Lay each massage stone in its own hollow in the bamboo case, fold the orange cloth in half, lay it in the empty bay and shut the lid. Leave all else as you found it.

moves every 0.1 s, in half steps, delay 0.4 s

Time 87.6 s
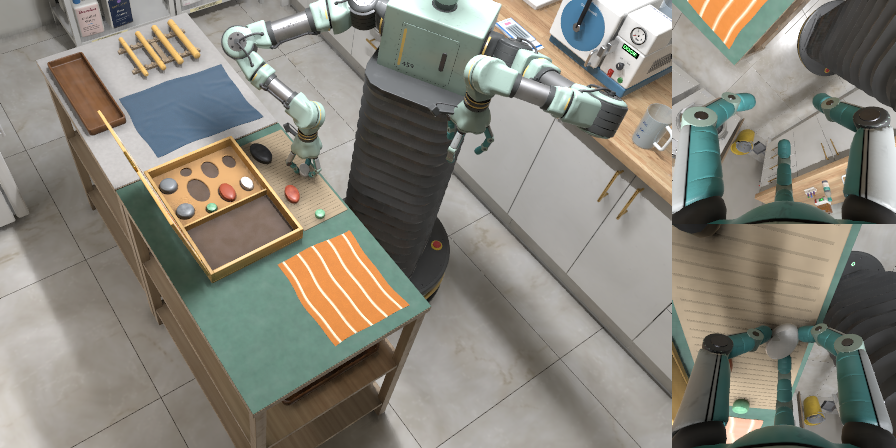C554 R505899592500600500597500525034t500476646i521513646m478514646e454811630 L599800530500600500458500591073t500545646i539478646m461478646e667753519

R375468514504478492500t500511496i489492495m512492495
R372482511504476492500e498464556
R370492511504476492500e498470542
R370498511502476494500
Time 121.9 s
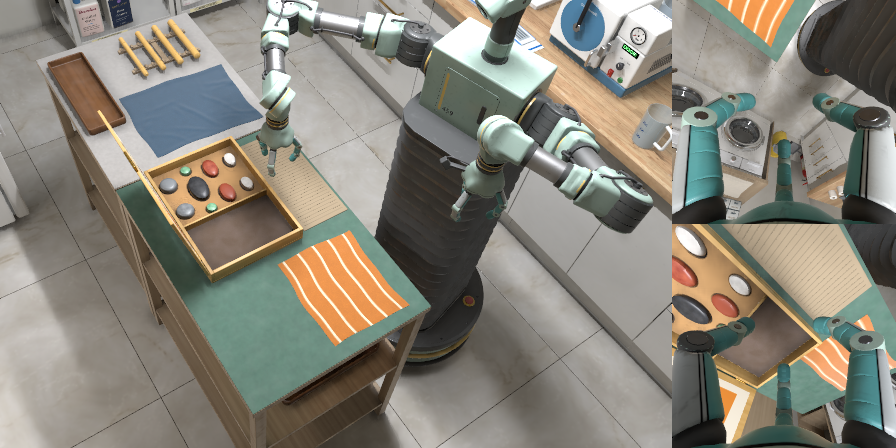C554 R484855559500600500575500434074t500455646i539522647m461522646e485783629 L600800483500600500484500599073t500545646i539478646m461478646e663753454

R534524401500456504500 L442586546504532500500
R533522403500454504500 L442588550504532500500
R535522403500454504500 L444588550502532500500
R535522405500454504500 L444588550502532500500
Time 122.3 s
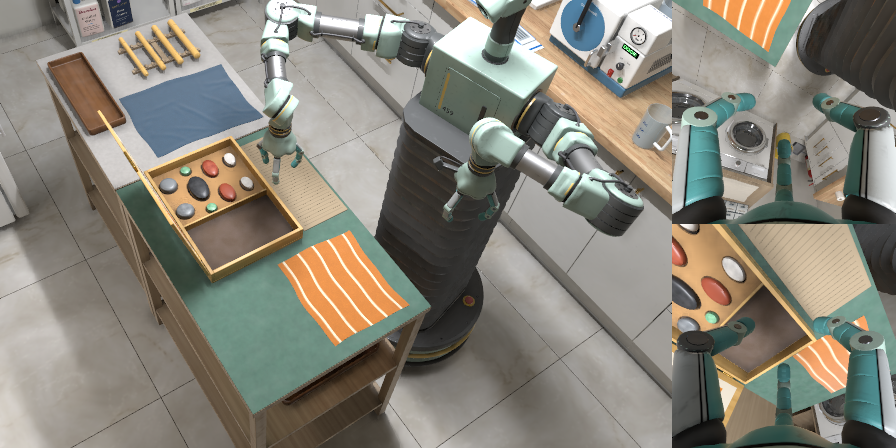C554 R486857552500600500583500444074t500455646i539522647m461522646e484783621 L596806486500600500491500600073t500545646i539478646m461478646e657756453

R537522403498454504500 L446590548502534500500
R535522403498454504500 L446592546504534500500
R535524403498454504500 L450596544504534500500
R533526403500454504500 L453598540504532500500
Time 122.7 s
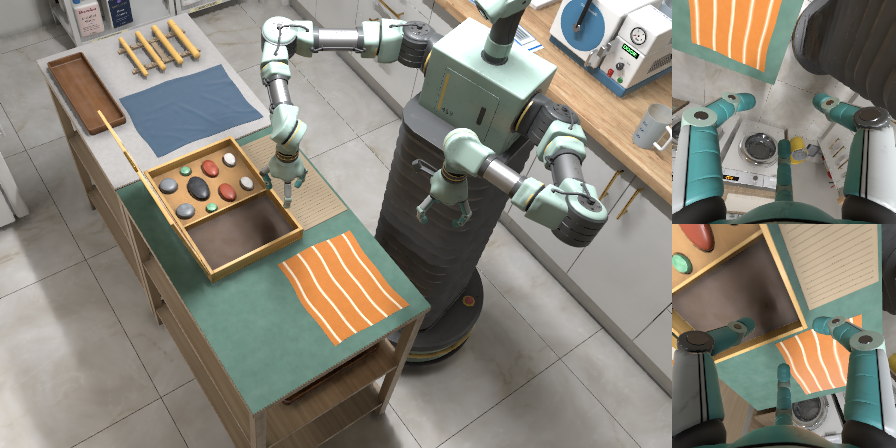C554 R491861535498600500595502468074t500455646i539522647m461522646e483785603 L586821494501600502510498599073t500545646i539478646m461478646e641764451

R533530403500454504500 L457602538502532500500
R533532405500454504500 L461602535502532500500
R533534407498454504500 L465606533504534500500
R533538409498456504500 L469608529504534500500
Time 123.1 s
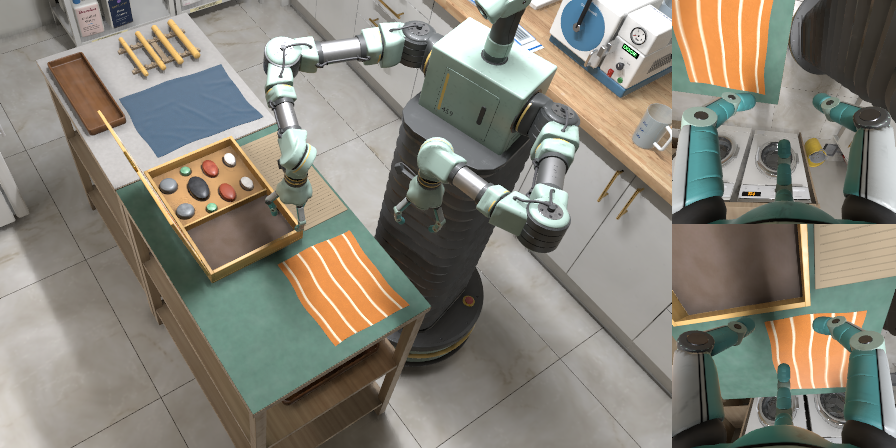C554 R497866518496600499600504494074t500455646i539522647m461522646e487787585 L576837502503600503529496595073t500545646i539478646m461478646e627773453

R533544411498456504500 L471610525504532500500
R531546411500454504500 L473610523502532500500
R531550415500454504500 L477608521502532500500e469574527
R531550417498456504500 L479602521502530500500e471570529
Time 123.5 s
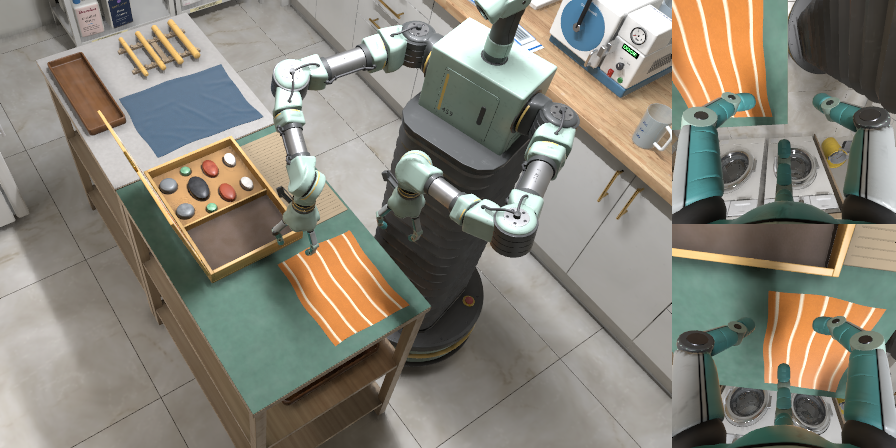C554 R502872501495600498597505522074t500455646i539522647m461522646e493791569 L569855508504600504547494588073t500545646i539478646m461478646e615784457

R527548429498460504500 L483586517502526502500e479562525
R522540443498466504500 L486566513502520502500
R515524465 L492540508
R509510484 L498516506500506500500
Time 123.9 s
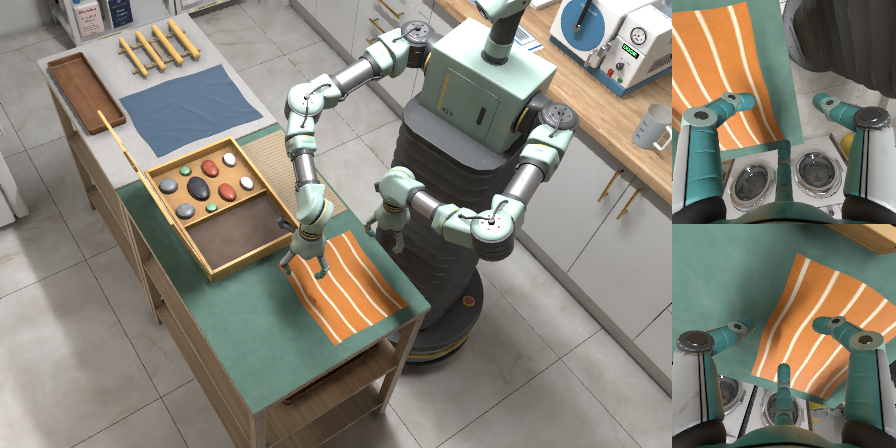C554 R507880486494600497588507547074t500455646i539522647m461522646e503797554 L563874512506600506563492577073t500545646i539478646m461478646e608796462

hold
hold
hold
R502498504500500500500
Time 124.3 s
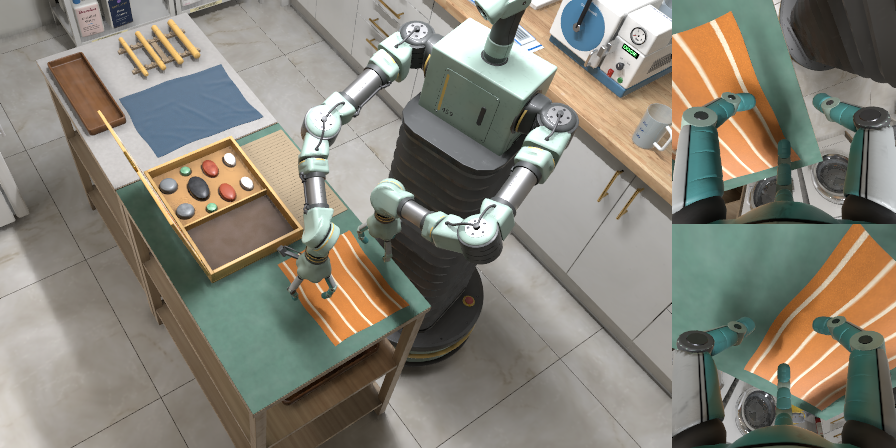C554 R511888475493600495576508564074t500455646i539522647m461522646e514803544 L561887514507600506573491568073t500545646i539478646m461478646e605805466

hold
R500504500500504500500 L500502494500504502500
R498516494500510500500 L501512480500510502500
R496528490500518500500 L501522466500518500500
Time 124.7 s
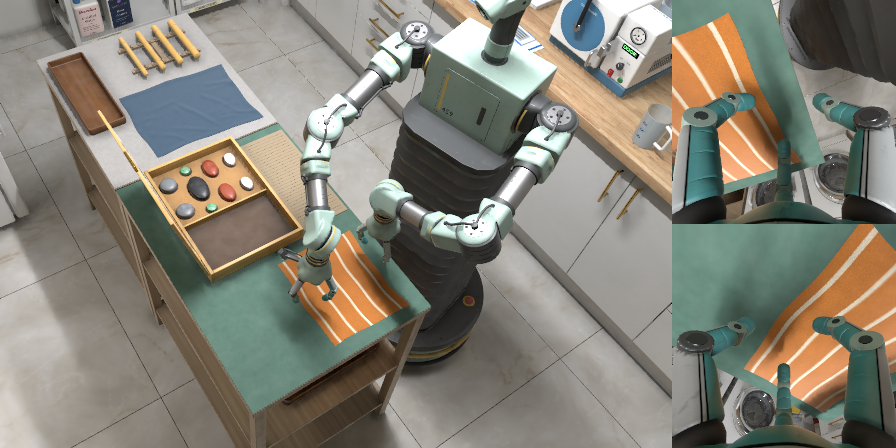C554 R511888474493600494576509565074t500455646i539522647m461522646e514804544 L561888514507600506573491567073t500545646i539478646m461478646e605805466

R496536488500522500500 L502530454500522500500
R496538490500520500500 L502534452500520500500
R498538492 L502538458500514502500
R500534498 L501538470
R502528502 L501536484
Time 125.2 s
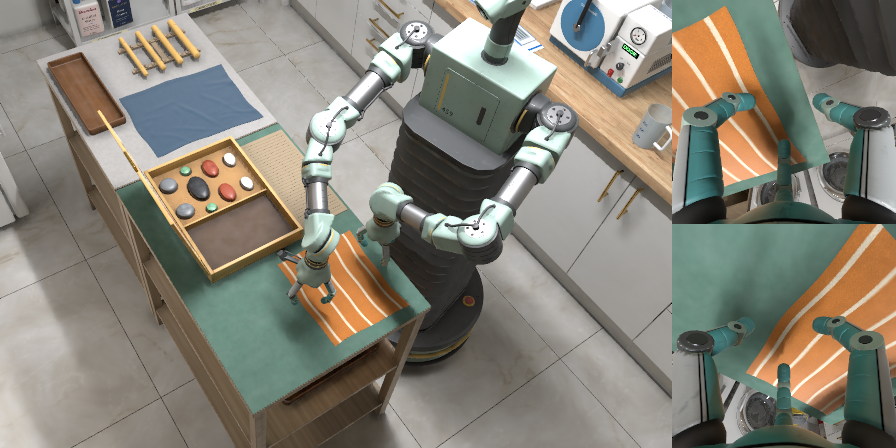C554 R510891473493600495579509561074t500455646i539522647m461522646e517806542 L560890511507600505577491564073t500545646i539478646m461478646e606805466

R502522504 L500530494
R502516506498500500500 L502524500
R502510506 L500514502
hold
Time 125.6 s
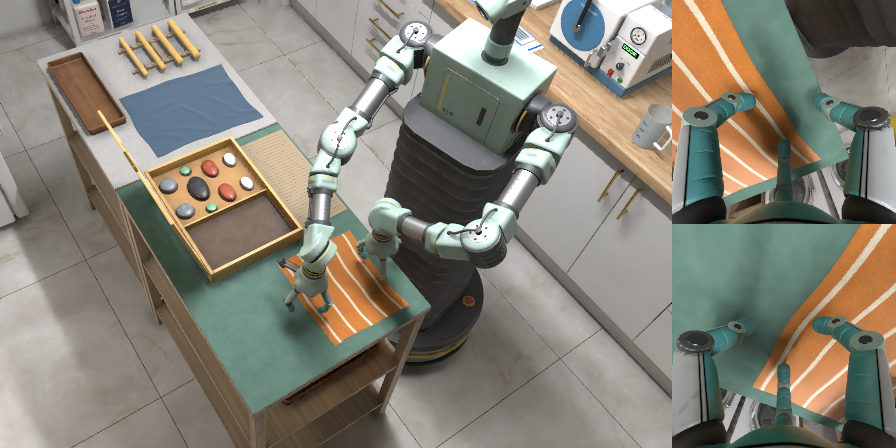C554 R509898471493600496584508554074t500455646i539522647m461522646e524812538 L560896504507600505582491556073t500545646i539478646m461478646e608807465

L500502502m500499501
Li500499501
hold
Li501499501
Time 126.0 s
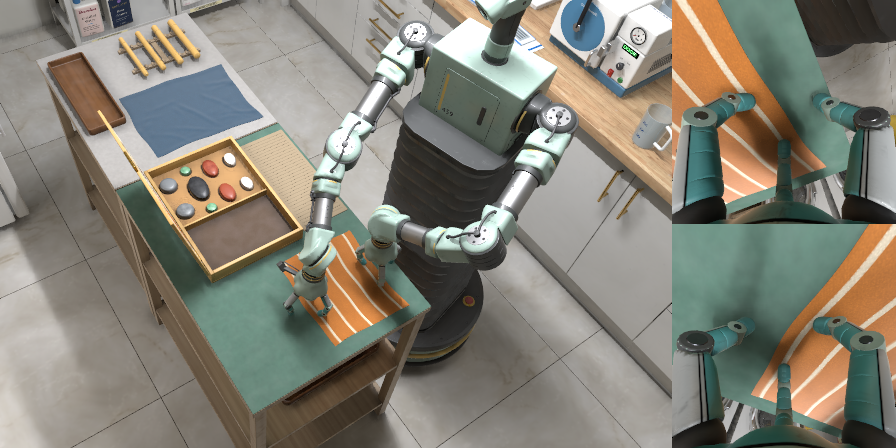C554 R509901470493600495584508554074t500455646i539522646m461523646e527815537 L560901503507600505582492556073t500545646i539478646m461478646e608810465

Ri500501501m500500501
hold
R502502506500500502500t500503500i498499500m503499500 Li499499500
R504504506t500505499i494497499m506497499 Lt500495499i493503499m507503499
Rt500503500i497499500m503498500 L500504500t500497500i497501500m503501500
R504504508t500503500i496498500m504498500 L498504500t500495500i496502500m505502500
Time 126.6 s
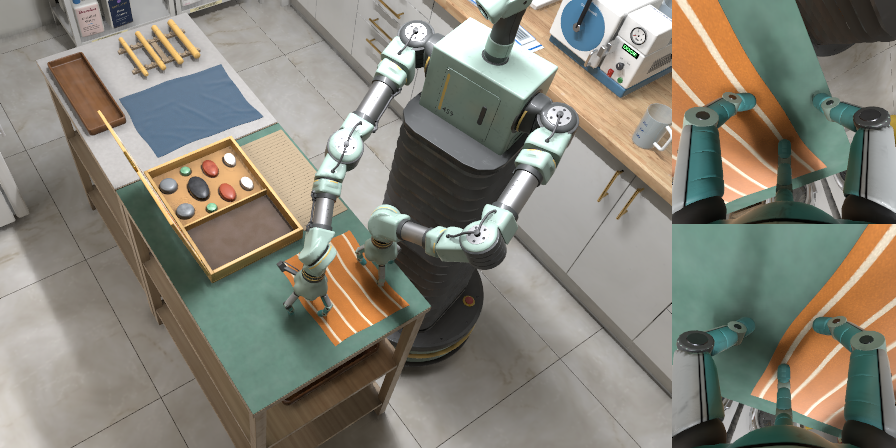C554 R509901470493600495584508554074t500455646i539522647m461523647e528815537 L560901503506600504582492556073t500545646i539478647m461478646e608810465

R504504510 Lt500496500i494503499m507503500
R506504510t500507499i489495498m511494498 L498504502t500498500i497500500m503500500
Rt500504500i495499500m507497500 L498504502t500496500i495501500m501498500
R506504508t500504501i495499501m504499501 L496504502t500496501i496501501
Rt500503501i500502501m504499501 Lt500496501m501497501
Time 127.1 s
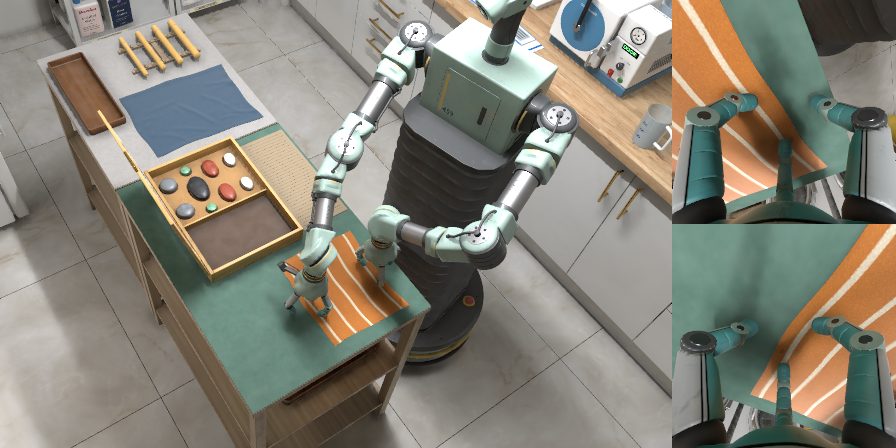C554 R510901470493600496584508554069t500459646i538521646m462522646e528815537 L560901502506600504582492556068t500541646i537480646m462480646e608810465

R506504508t500504501 L498504500t500495500i496501500
R506506508t500505500m508497500 L498504498t500494500i495501500
R506506510t500505500m510497500 Lt500494500i495501500
R506506510t500504499i493500500m506499499 L496506498t500495500i491503500
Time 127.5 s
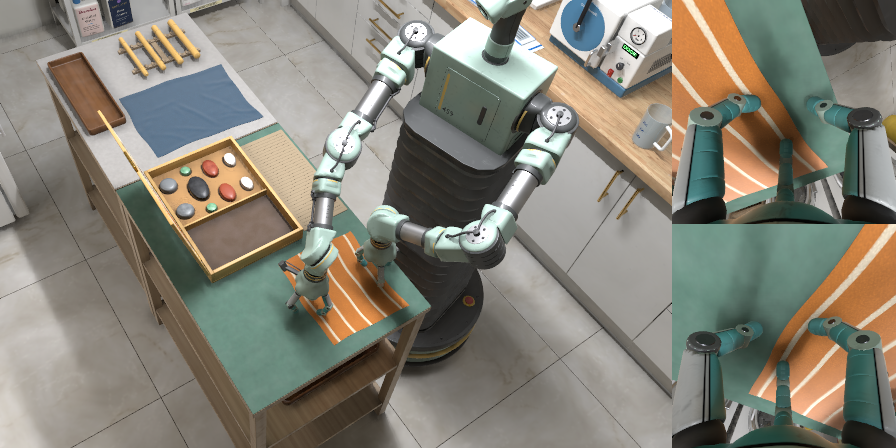C554 R510901471493600495584509554060t500464646i535518646m466518646e527815538 L559901502506600504582492556062t500536646i534482646m461481646e608810466

Rt500509497i485495497m513495496 Lt500497499i495500499m505498500
R504506510t500510496i482493496m516494495 L496506498500500498500t500493497i489503497m512502498
R506504506t500513495i478491493m519491493 Lt500488495i482506494m520506496
R508502504500500500500t500509497i484493495m512494496 L498504500t500489496i483507495m520506496
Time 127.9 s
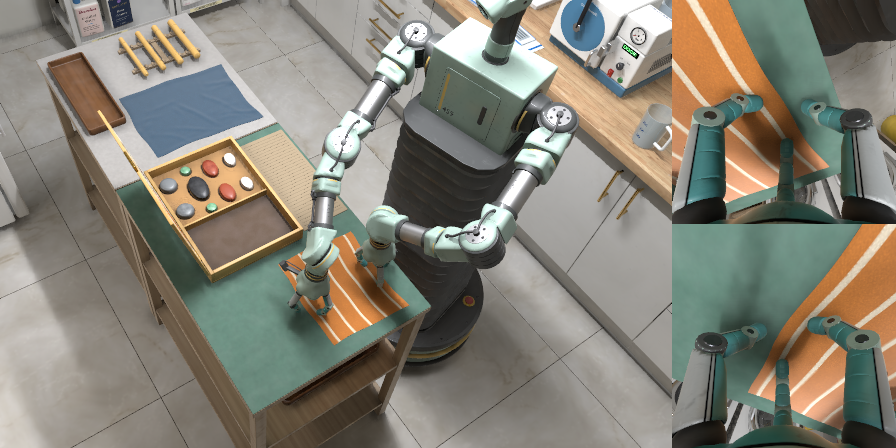C554 R511901471493600495584509554055t500470647i536517646m467516647e526815538 L559901502506600505582492556056t500530647i533484647m461483646e608810466

Rt500497504i502502504m497502505 L498502502t500503502i502498502m498495502
R506496508t500495505i500500506m494504506 Lt500504504i501499504
R506494510t500497504i499500505m495503505 L498498504t500503504i498501504
R508500510t500502501i499500503m499501503 L498502500t500495502i494503503
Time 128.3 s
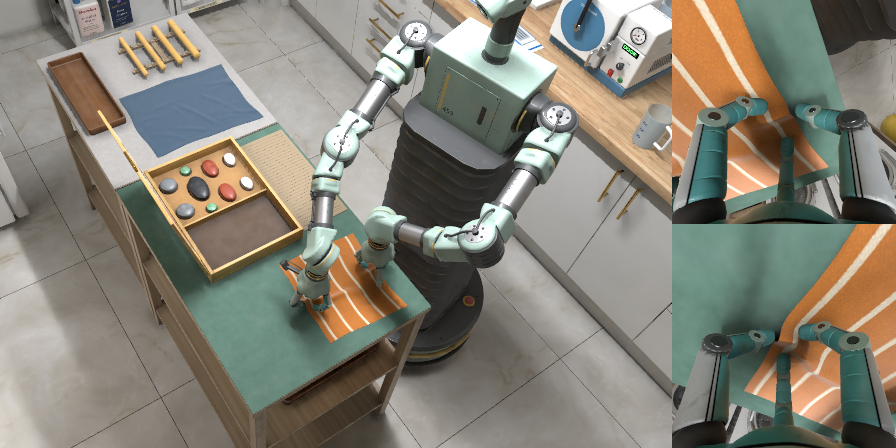C554 R511902472492600496584509554025t500481643i521511643m483509642e525815539 L558902501507600504582492556040t500521644i523488644m467485645e607811466

R508502508t500504500i499500502 L498504498t500496500i499502501m494494502
Rt500505500i498500502m505499502 L500506496t500494500i497503501
R508504506t500505500i497500501m503501501 L500506496t500494499i496502500
Rt500505500i496500501m504501501 L500506496t500495500
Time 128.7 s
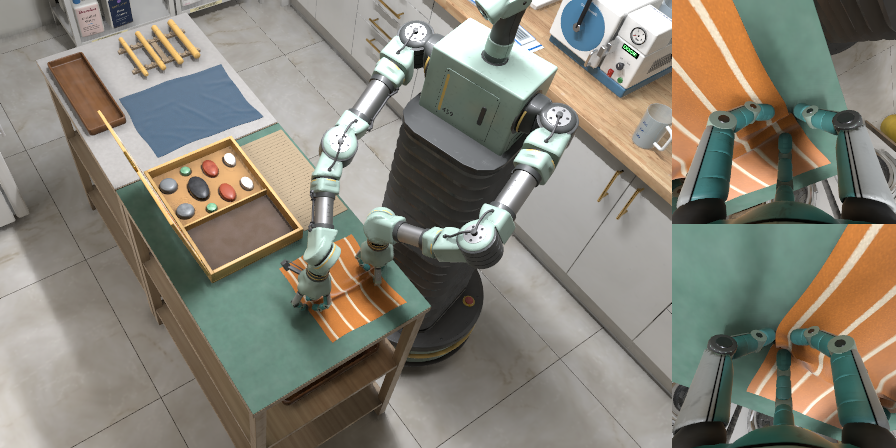C554 R512902472492600496584509554019t500480646i514508645m484508644e524814539 L558902501507600505582492556033t500521646i517489645m472486645e607810466

R508506508t500505500i495500500m505500500 L500506496t500495500i501499500
Rt500505500i499503500 Lt500495500
Rt500505500i499503500m506500500 Lt500495500
Rt500506499m501503500 L500506496t500495500
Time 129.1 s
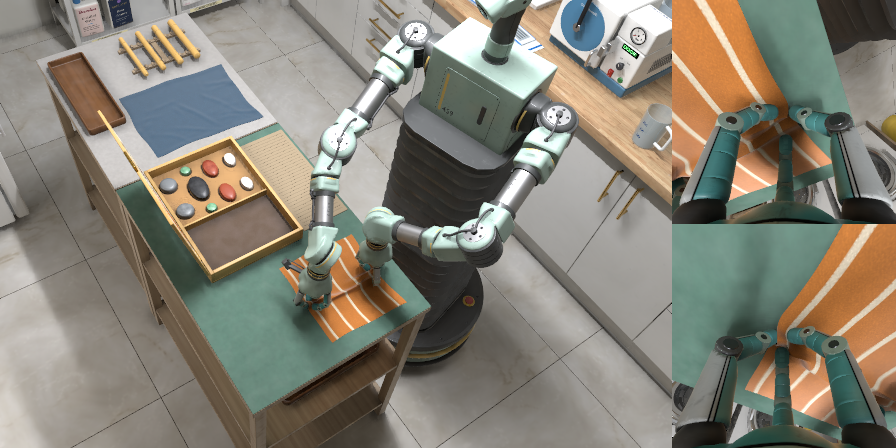C554 R512901472492600495584509554013t500485647i513505646m486505646e524814540 L557901501506600505582492556028t500514647i514493646m469485645e606810467

Rt500507499 Lt500495500
R504506508t500504499i498502500m502502500 Lt500495500
Rt500508496i490498496m511496496 Lt500494500
Rt500514491i483493490m519491490 Lt500494496i492502497m508501500
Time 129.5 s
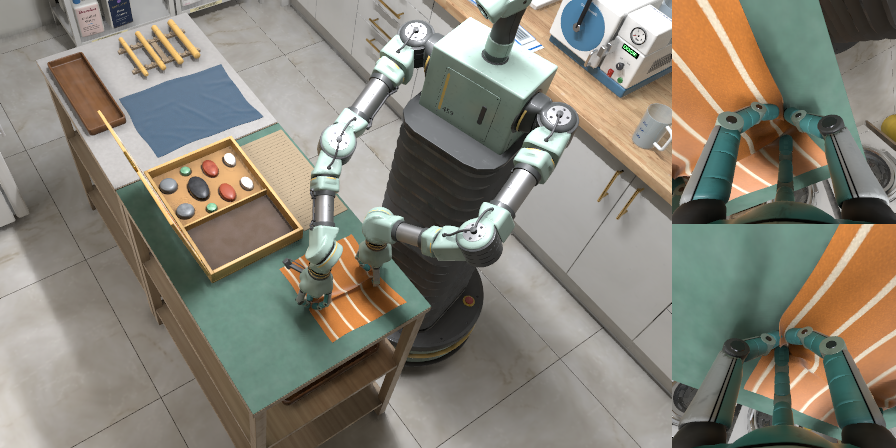C554 R513901473492600495584509554008t500490647i512504646m488504646e523814540 L556902501507600505582492556023t500508647i515493646m469485645e606811467

Rt500518488i478490486m523489485 Lt500487492i483507492m517506496
Lt500484489i478511487m523510492
Rm522490486 Lm520508493
Lt500486491m510505496
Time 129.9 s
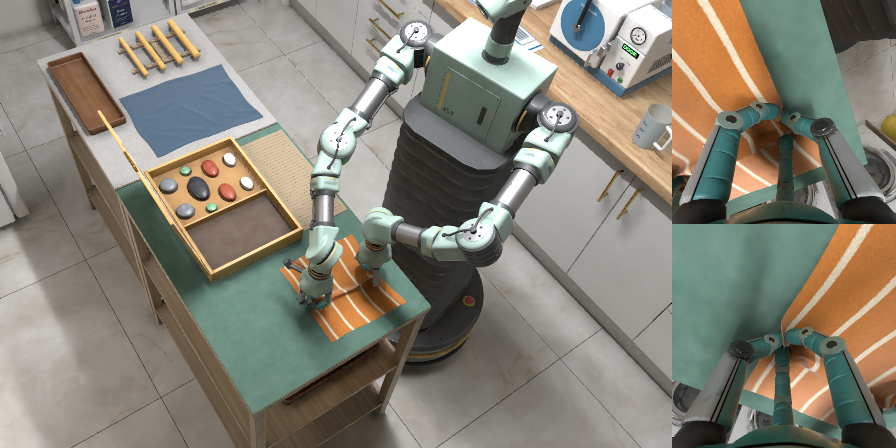C554 R513902473492600495584509554005t500493648i512504646m488504646e523814540 L556902501507600505582492556020t500503647i515494646m469486645e606810467

L502500502
L502498502i480512488
hold
Lt500486491
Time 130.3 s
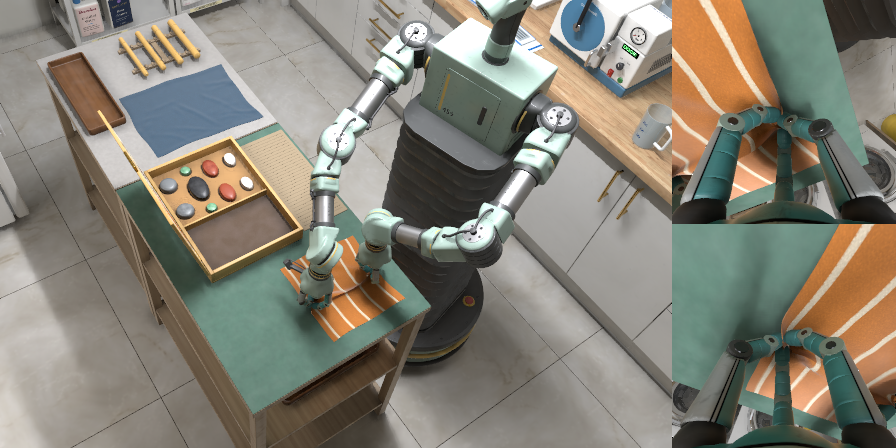C554 R513902473493600495584509554003t500493647i510504645m489504645e523814540 L556902500507600505582492556005t500499644i511493644m485492641e606811467

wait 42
R502488504502500498500 L502486502
R502472502504498498500 L502470502500500502500
R502448500504498498500 L500448500m508504497
R502430500 L500432500500498502500t500486491
R502414504498498500500 L502416502504496502500
